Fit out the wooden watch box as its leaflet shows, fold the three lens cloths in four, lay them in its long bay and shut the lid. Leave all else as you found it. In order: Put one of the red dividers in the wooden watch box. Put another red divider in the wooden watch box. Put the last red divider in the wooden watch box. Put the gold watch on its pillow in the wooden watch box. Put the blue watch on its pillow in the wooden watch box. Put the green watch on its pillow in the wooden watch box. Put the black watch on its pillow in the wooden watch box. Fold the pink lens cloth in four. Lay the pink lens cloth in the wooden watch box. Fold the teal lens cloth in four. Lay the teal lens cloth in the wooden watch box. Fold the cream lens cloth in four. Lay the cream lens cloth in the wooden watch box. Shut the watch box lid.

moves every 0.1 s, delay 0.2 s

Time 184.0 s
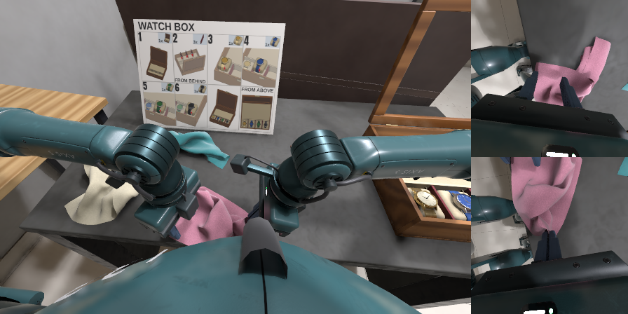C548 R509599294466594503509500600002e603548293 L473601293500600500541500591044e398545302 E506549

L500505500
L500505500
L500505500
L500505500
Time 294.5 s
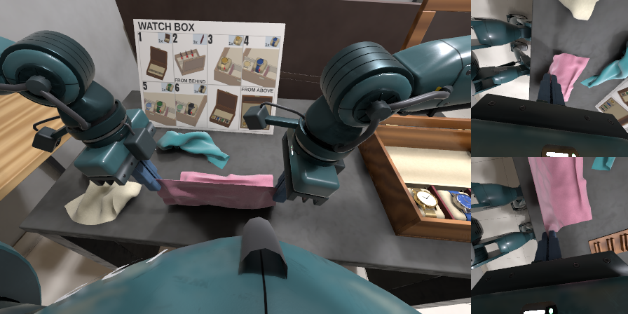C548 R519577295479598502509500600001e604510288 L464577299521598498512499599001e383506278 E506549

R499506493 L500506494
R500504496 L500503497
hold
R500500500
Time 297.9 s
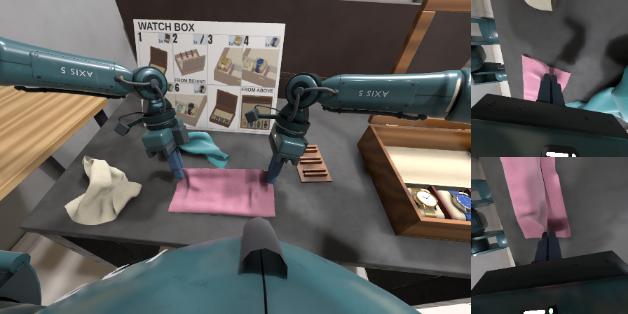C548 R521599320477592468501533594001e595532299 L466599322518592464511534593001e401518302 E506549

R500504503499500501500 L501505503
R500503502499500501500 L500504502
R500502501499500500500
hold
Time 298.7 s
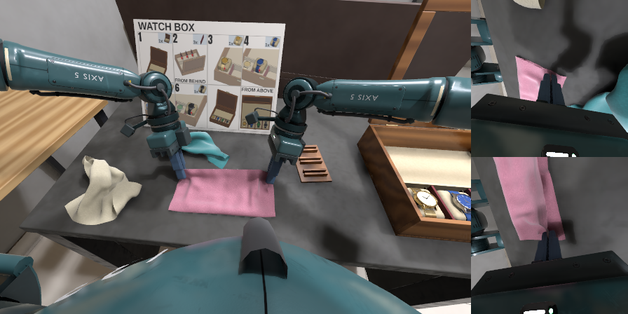C548 R521602322477591465501536593001e594534300 L466602324517591462512537592001e403520304 E506549

hold
hold
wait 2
R501499502 L499499502
R503498504500500500504 L498498504500500500504
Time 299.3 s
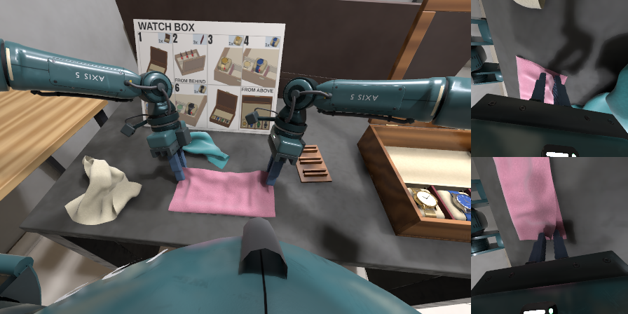C548 R521602322477591465501536593015e594534300 L466602324517590461512538592015e403520304 E506549

R504497506 L497497507
R505496507500500500505 L497496508500500500505
R505495507 L497495508
R505495505501501499504 L498495508501502500504
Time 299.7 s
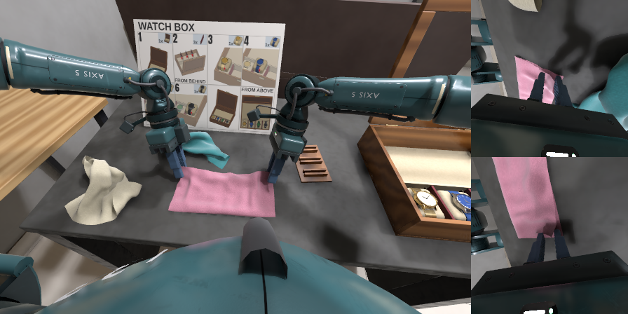C548 R523602324476591465501536593021e594534300 L465601326517590461512538592021e403520304 E506549

R503493503502505498500 L500493507502505499500
R501491499503508497505 L503491507502508498505
R499488495504510496500e505483496 L505490506503511498500
R498487493505512495505 L507489505503513497505
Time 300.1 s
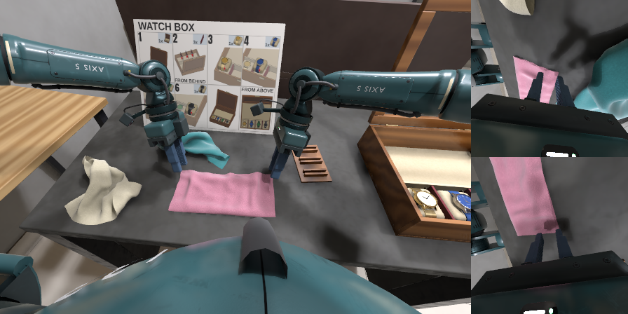C548 R524599326477592468506534594029e595533299 L464599329516591461517536592029e404520305 E506549

R496486492506514495500 L508488505504514496500
R496486491506514495505 L509488505504515496505
R496487491506514495500 L510489505503515497500
R495489491505515495500 L510490503503515497500
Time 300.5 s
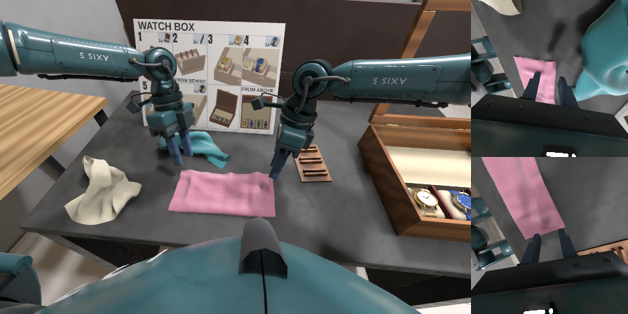C548 R523593322478595479525526593039e597525297 L468594332514592463536530588039e406518306 E506549

R492493491505515497500 L510494501503515496500
R490496490505515498500 L511496499502515496500
R489499490505515498500 L511499498502514497500
R488500490505515498504 L512500497502514497504
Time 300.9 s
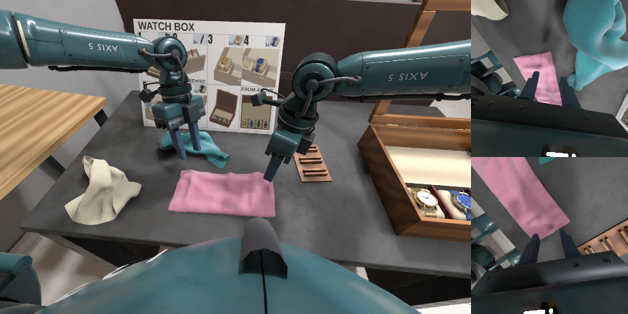C548 R520589318481598491546517587040e598518295 L472590333510593465557524579040e410517308 E506549

R487501491505515498500e488485502 L512500496502514497500e510498504
R487501491505516499500 L512500496502514497500e510498504
R488501490505516499500 L511500497502514497500e510499504
R488501490505515499500 L511500497501515497500
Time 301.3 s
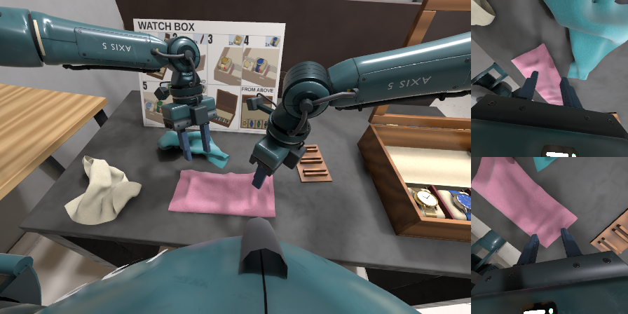C548 R515589314483599503565509575044e594512296 L477590331507594465573519566044e414517309 E506549

R487501490505515499500 L512500497501515496500
R488500490505516498500 L512500497502514496503
R488501490505516498500 L511500496502514497500
R488501491505516499500 L511500496502514497500
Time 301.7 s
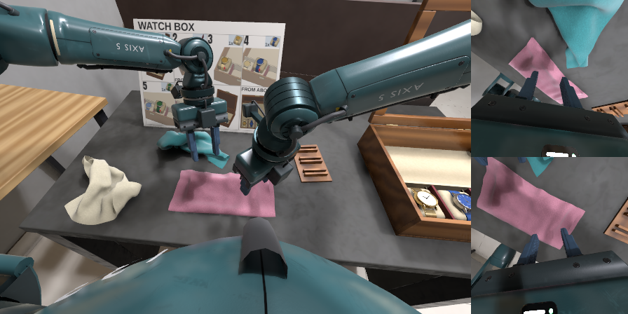C548 R510590310487598513581503559044e587507297 L482590330504594466586514548044e418517311 E506549

R488502491505515499500 L511501497501514497497
R488502492505515500500 L511502497501513497500
R487504494504515500500e473494503 L510504496501512497500
R487506496504514501500e473496503 L508506495501512497500
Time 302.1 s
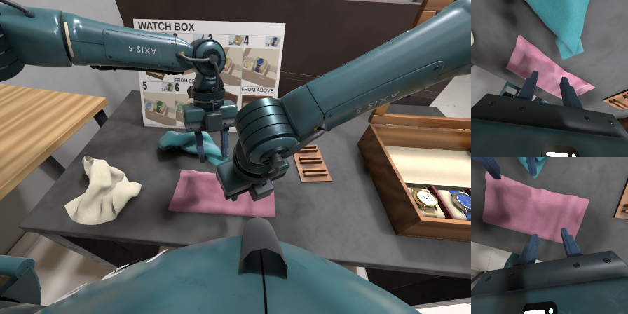C548 R505590306493597523592497539044e576503299 L487590329501595468595509529044e422518313 E506549

R487507497504514502500 L507507496501511497500
R488508498504514502500 L507508496501511498500
R488508499503513502500 L507508495501511498500
R488508499503513502500 L506508495500510498500
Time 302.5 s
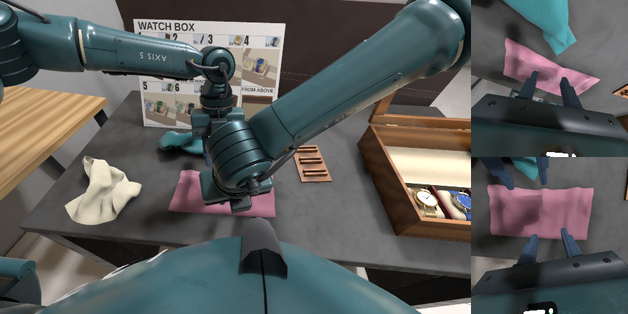C548 R500593304497595530598497518044e565502300 L490593327500595469599504513044e425520314 E506549

R488507499503512502500 L506508496500509498500
R490507499503511501500 L505507497501509498500
R492505499502509501500 L504505497501507498500
R494504499502506501500 L503503498500505498500
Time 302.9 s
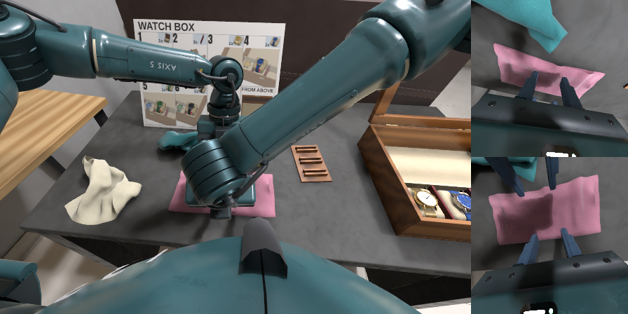C548 R495596304501594534600499499044e555504301 L493596325498595470600502498044e427522315 E506549

R497502500501503501500 L502502499
hold
R500500500
hold
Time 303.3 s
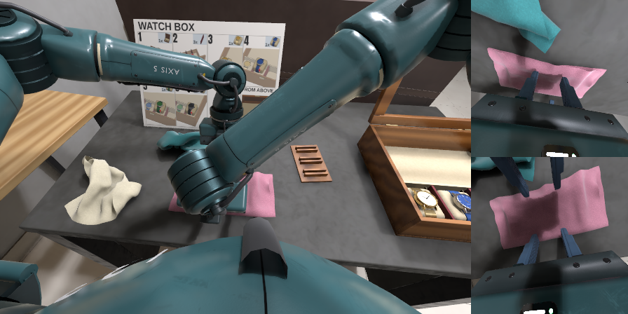C548 R493598304503593536600500491044e550505302 L494598325498596471600500492044e428523316 E506549

hold
R500503500 L499503500
R500506500 L499506500
R500507500 L499508500
R500507500 L500508500
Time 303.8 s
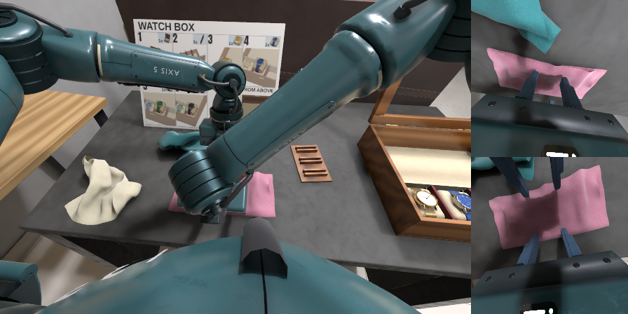C548 R493599303503593536600500492044e550506302 L494598325498596471600500492044e428523316 E506549

R500507500 L500508499
R500507500 L500507499
L500505500
R500502501 L500502500
